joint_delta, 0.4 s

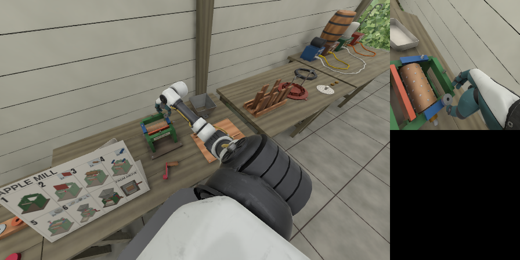R joints 23 30 90 35 -72 -9, 552 -395 927, 5 1 -100, 99 16 5, 49, tips 12 15 124, 23 78 125, 6 78 126, -10 40 66, -22 39 60. Torso joints 399. Base. Head -50 51. Camera 43 -66 1495, 39 -48 -79, -77 -64 1

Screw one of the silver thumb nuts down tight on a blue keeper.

R469516549506463529499t502501500i501500500r500500499l500500500 B500500500 E501500
